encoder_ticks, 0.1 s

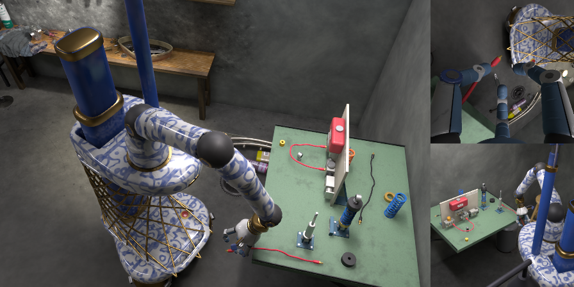R joints 7 63 16 96 -32 50 -115, 443 -4 649, -35 -19 -92, -78 59 18, 40, tips 0 -28 146, 24 14 146, -24 14 146. Torso joints 474. Base. Camera 743 -520 1923, -38 51 -77, 80 60 0
2132,2764,2235,3135,1682,2618,742,40,0,-28,146,24,14,146,-24,14,146,474,0,0,2048

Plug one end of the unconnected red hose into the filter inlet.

2132,2778,2232,3112,1687,2636,741,34,0,-23,146,20,11,146,-20,12,146,473,0,0,2048
